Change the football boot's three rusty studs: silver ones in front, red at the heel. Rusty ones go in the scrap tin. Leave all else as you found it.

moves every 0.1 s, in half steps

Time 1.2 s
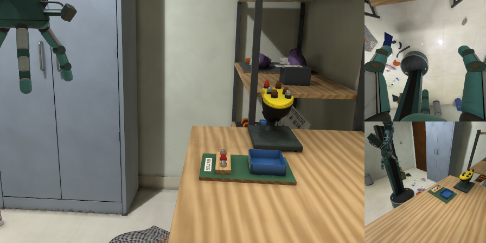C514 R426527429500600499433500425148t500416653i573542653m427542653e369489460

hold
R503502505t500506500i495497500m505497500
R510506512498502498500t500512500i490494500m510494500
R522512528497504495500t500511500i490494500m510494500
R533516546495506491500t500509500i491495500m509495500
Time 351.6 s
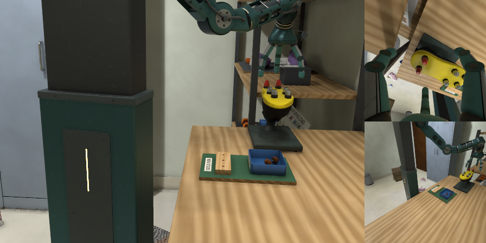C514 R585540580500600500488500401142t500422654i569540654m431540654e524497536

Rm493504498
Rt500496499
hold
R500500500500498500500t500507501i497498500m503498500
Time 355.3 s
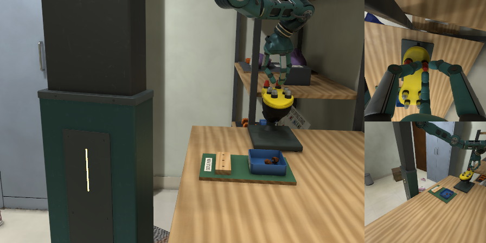C514 R584547580509599506590494456016t500484652i514508652m486508652e536479542

R500500500500504500500t500505500i496498500m504498500
R500500500500504500500t500500499i496498500m504498500
R501500498500510500500t500499499i498499500m499500500
R501502498504544502500t500505497i495497497m505497497
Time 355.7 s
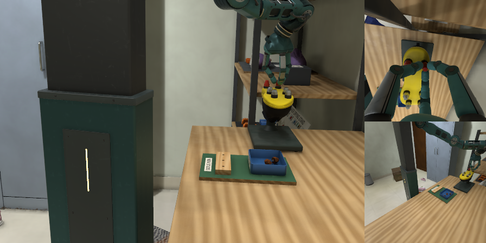C514 R584547580509599505588494452011t500485653i512507653m488507653e535480542

R500502500506580505500t500510496i491495494m510494494
R498502499510604507500t500513495i489494493m512493493
R500502500511610505500i488493493m512492493
R500502500512614504500
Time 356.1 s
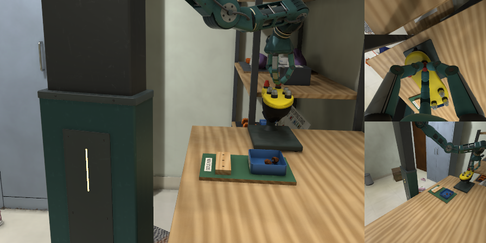C514 R584547580508600505541501409008t500487652i510506652m489506652e526495536

R500502500511614505500
R500502500511612505500t500512494i489493493
R500502500509612504500
R500502500509612504500
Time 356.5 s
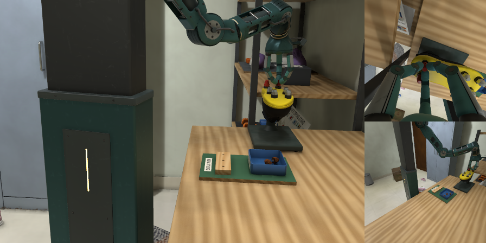C514 R584547580508600505464507407008t500487653i510506652m490506652e515506534

R500502500510608503500
R502502501508574502500
Ri490493494m511492493
R502502501500506500500i490493494m511492493
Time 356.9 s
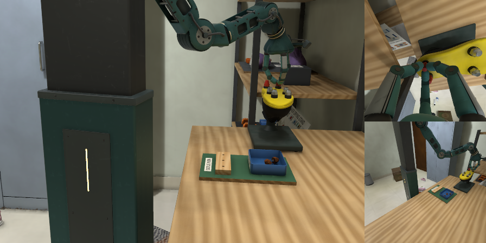C514 R584547580509599506422510438008t500487653i510506651m489506652e510509535

Ri490493494m511492493
Ri490493494m511492493
Rt500510495i492494495m509493494
R502500501500498500500t500504498i497498498m503497498
Rt500499500i501500500m499500500
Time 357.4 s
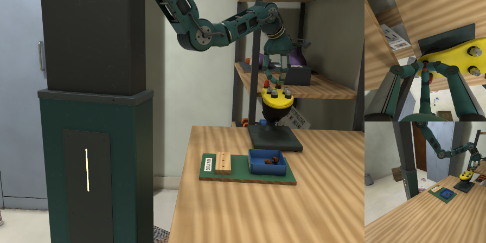C514 R584547580509599505422510438009t500486653i510506651m489506652e510509535

R502500501500496500500
R502500501498492499500t500498500i501501500m499501500
R500500500496458498500t500498500i502501500m498501500
R500500500493418496500t500497500i502501500
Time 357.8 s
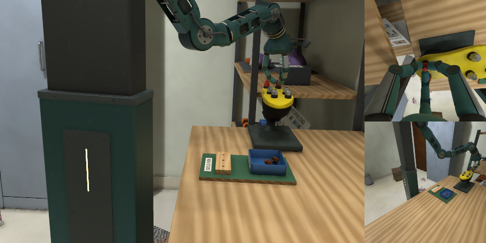C514 R584547580509600505436509424014t500484653i512507652m487508652e511508535

R501500498491392496500i502501500
R502500501491386496500
R502500501492386494500i502501500m499501500
R502500501492388494500i502501501
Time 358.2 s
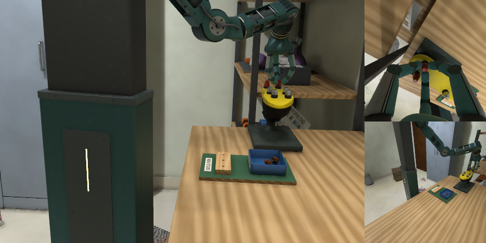C514 R584548580509599505510504401017t500482653i514508652m486508652e520502534

R500498500490388493500
R500498500491392496500
R500498500495428497500
R500498500498468499500
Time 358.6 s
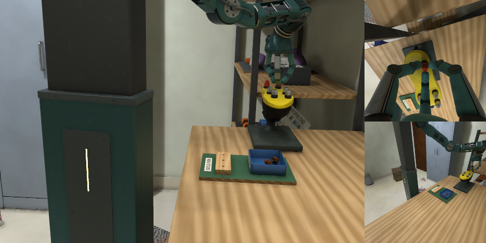C514 R584547580509599505565498424018t500482653i515509653m485509652e530490538

hold
hold
R500500500500502500500t500503500i498499500m501499501
R502502501500504500500t500506500i496497500m503498501
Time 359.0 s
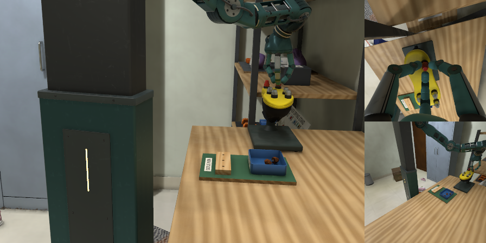C514 R584547580509599505566498425017t500483653i515509653m485508653e530489538

R502502501500504500500m504498500
R500502500500504500500t500506500i495497500m505497500
R500500500500504500500t500500499i495497499m505497499
R500502500500512500500t500504498i497498498m503498498
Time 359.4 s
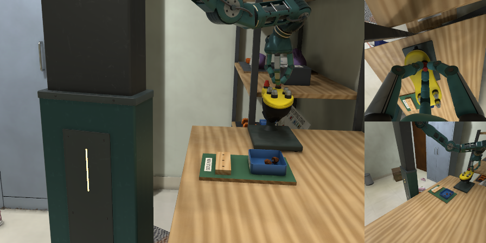C514 R584547580509599505564498423011t500486654i511507653m488507654e530490538

R501502498504546502500t500508496i492495495m508495495
R500502500507584504500t500513494i488493492m513493492
R501502498509606504500t500513494i487492492m514492492
R501502498511612505500m514492492
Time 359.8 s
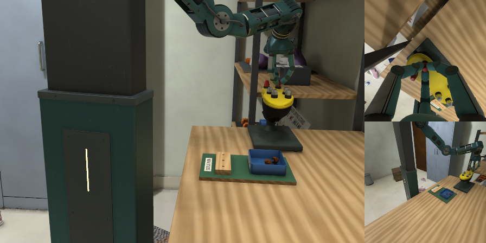C514 R584548580509600504510504401008t500487653i510506652m489506652e523499535

R501502498511614505500
R500502500511614505500m513492492
R500502500509612504500
R500500500509604504500
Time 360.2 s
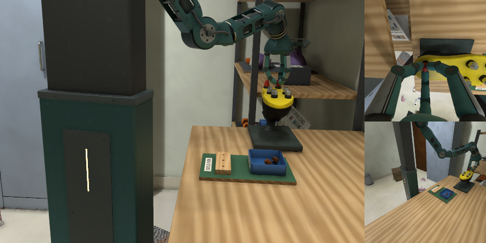C514 R584548580508600505437509423008t500487653i510506652m489506652e512507534

R500500500506568501500
hold
hold
R502500501500500500500
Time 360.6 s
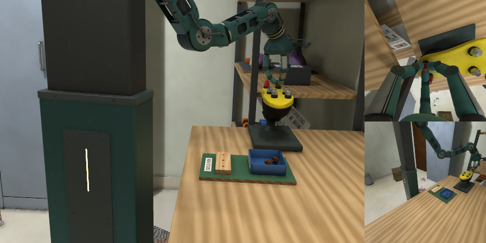C514 R584548580509599505422510438008t500487653i510506652m489506652e510509535

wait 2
Rt500509495i491494495m510494494
R500500500500498500500t500503498i497498498m503498498
R500500500500496500500t500499500i501500500m499500500
R500500500500488500500t500499500i501501500m499501500
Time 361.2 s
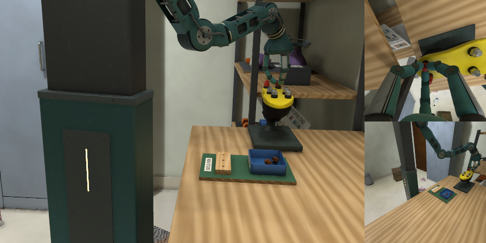C514 R584547580509599505423510437010t500486653i511506652m488507653e510509535

R500500500496454498500t500498500i502501500m499501500
R500500500491416496500t500498500i502501500m498501500
R501500498489392495500t500496500i503502500m497502500
R503500499491386496500i502501500
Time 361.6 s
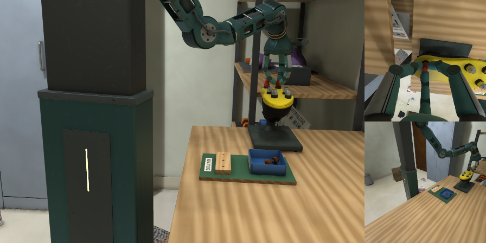C514 R584548580509600504462507408015t500484653i513508652m486508653e514506534

R503500499491386496500
R502498501492388494500i501501500
R499498502492388494500t500500499
R502498501491388496500
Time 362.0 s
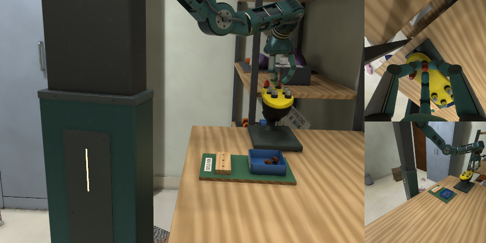C514 R584547580509599505540501408019t500482653i515509652m484509653e525496536

R502500501489392495500
R502500501491400496500
R497500501495430497500
R497498501498466499500
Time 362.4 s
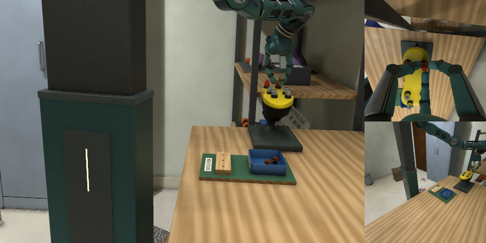C514 R585547580509599505588495453020t500482652i515509652m484509653e535479542

hold
hold
hold
hold
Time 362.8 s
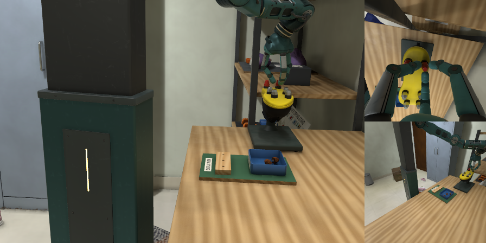C514 R584547580509599506590494457020t500482652i515509652m484509653e536478542

R500502500500502500500t500503500i497498500m504498500
R500502500500504500500t500504500i496498500m505497500
R498500499500504500500t500504500
R500500500500504500500t500504500i496498500m505497499
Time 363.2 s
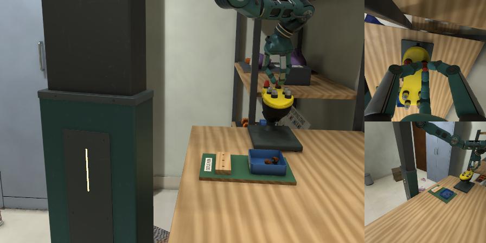C514 R584548580509599505589494455012t500485652i512507652m488507653e536479542

R500500500500504500500t500499500i496498500m501499499
R500500500500510500500t500502499i497498499m504498498
R500502500504542502500t500506497i493496496m509495495
R500502500507578504500t500509496i491495494m511494494
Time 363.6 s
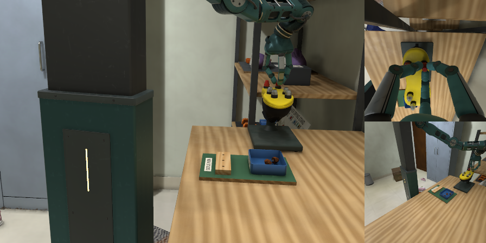C514 R585548580509599505578496438009t500486652i510506652m489506652e534483541

R500502500509600504500
R500500500511608505500t500509496i491495494m512493494
R500500500511612505500t500510495i490494493m513492492
R500502500511612505500i489493493
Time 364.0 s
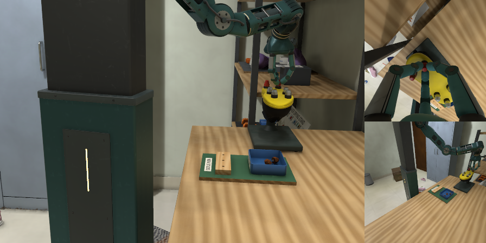C514 R585548580509600504514503401008t500486652i510506651m489506652e523498535

R500502500511612505500
R499500502512612504500i490494494
R499500502509612504500m512492493
R502500501509610504500
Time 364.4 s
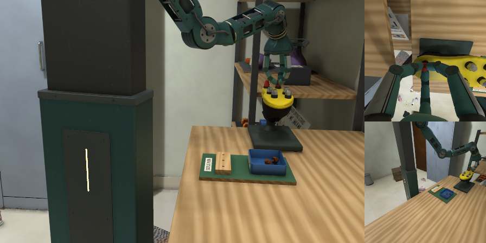C514 R584548580508600504439508421008t500486652i510506651m490506652e513507534

R502500501508578502500
hold
Rt500510495m512491493
R504500502500500500500m512491493
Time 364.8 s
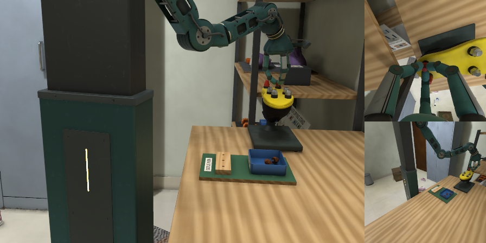C514 R584548580509599505422510438008t500486652i510506651m489506652e510509535

Rm512491493
Rt500509496i492494495m511492494
Rt500504498i496498498m505497497
R502500501500498500500t500499500i501500500m499500500
R502500501500496500500
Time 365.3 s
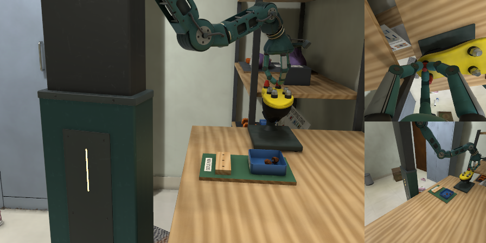C514 R584547580509599505422511438011t500485652i511506652m488507653e510509535

R502500501500492500500t500498500i501501500m499501500
R502500501496462500500t500497500i502501500m499501500
R500500500492420498500t500498500
R500500500491394496500m499501499
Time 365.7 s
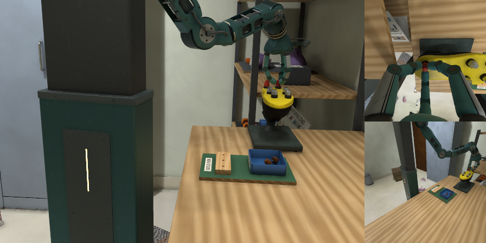C514 R584547580509600504450508414015t500483652i513507652m486508653e512508534

R501502498491388496500
R501500498490386493500
R502500501490386493500m499501500
R501500503491386496500i502501500
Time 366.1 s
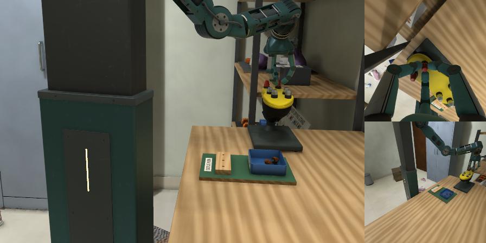C514 R585548580510599505527502404016t500483652i513508652m486508652e522500534

R502498501491388496500t500499500
R500498500491394496500i502501501
R500500500491398496500
R500498500493422496500
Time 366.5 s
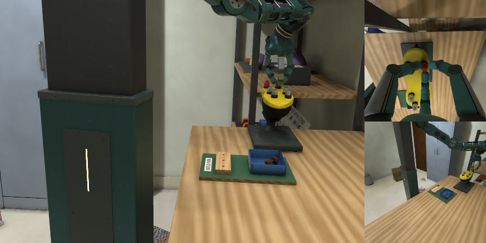C514 R585548580509599505585495447018t500482652i515509652m485509652e533484540

R497498501496458498500
hold
hold
hold
R501500498500502500500t500504500i496497500m503498500
